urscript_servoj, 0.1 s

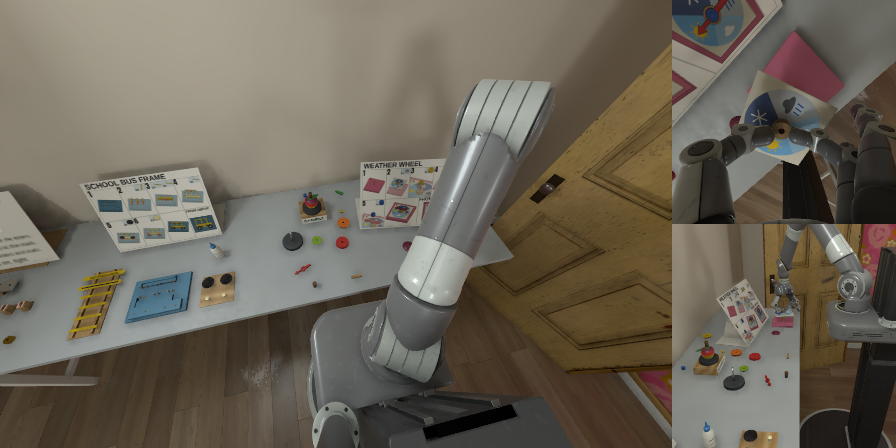R joints 32 35 -20 112 8 42 66, 396 -372 957, 0 0 -100, -77 -64 0, 16, tips 0 -23 158, 30 95 176, 0 16 161, -30 94 176. Torso joints 847. Base. Camera 11 142 1707, 57 -11 -81, -19 -98 0
servoj([0.5526, 0.6098, -0.3410, 1.9530, 0.1352, 0.7395, 1.1500])
rq_move(228)
set_thumb([0.000, -0.023, 0.158])
set_index([0.030, 0.095, 0.176])
set_middle([0.000, 0.016, 0.161])
set_ring([-0.030, 0.094, 0.176])
set_torso([0.847])
set_base([0.000, 0.000, 0.0000])

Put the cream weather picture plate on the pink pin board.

servoj([0.5645, 0.6733, -0.3817, 1.8744, 0.1778, 0.7748, 1.2826])
rq_move(253)
set_thumb([0.000, -0.016, 0.155])
set_index([0.030, 0.095, 0.177])
set_middle([0.000, 0.005, 0.155])
set_ring([-0.030, 0.095, 0.176])
